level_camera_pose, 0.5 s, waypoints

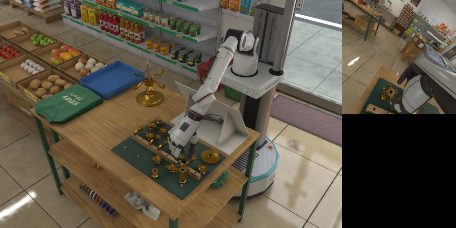R 48 1071 1069, -1 100 -4, -74 -3 -67, 31, tips 21 30 177, 22 103 178, 9 62 105, -14 57 94, -31 55 85. Base. Camera 2041, -1 61 79, 100 1 0
R512768517499600496426497433031t500500500i500500500m500500500r500500500l500500500 B500500500

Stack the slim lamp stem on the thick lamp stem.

R509770519509597479415497447031
